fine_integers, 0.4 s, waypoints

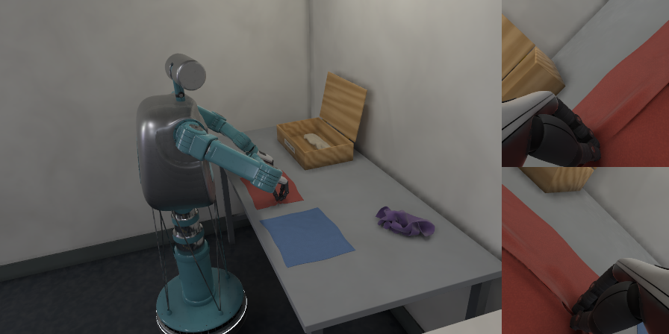R 418 -121 16, -1 0 -100, 100 -3 -1, 0, tips 14 38 125, 20 51 126, 5 52 126. L 430 105 16, -1 0 -100, -100 4 1, 0, tips 15 -39 125, 21 -47 124, 7 -50 126. Base. Camera -57 -1638 963, 21 87 -44, 96 -27 -8
41815,-12099,1559,-22451,-21795,118,0,1420,3758,12548,2038,5070,12556,495,5152,12582,43048,10511,1599,21727,-22561,-58,0,1514,-3918,12534,2075,-4707,12424,692,-4966,12556,0,0,0

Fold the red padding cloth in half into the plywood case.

41759,-12335,4268,-22522,-21672,242,0,1836,7187,10982,1930,3107,11589,501,3997,11967,42905,10846,4219,21694,-22526,-236,35,1891,-7213,10961,1924,-3143,11593,506,-3861,11963,1,3,0
